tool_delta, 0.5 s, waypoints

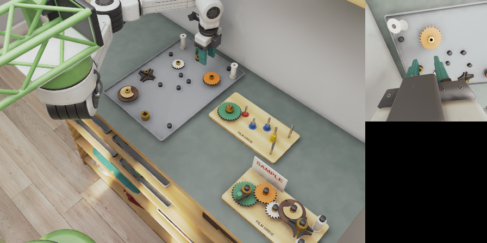R 74 1008 1055, 0 100 0, -65 0 -76, 41. Base. Camera 1916, -1 80 60, 100 2 0

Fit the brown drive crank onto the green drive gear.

R432460517500501562500 B500500500
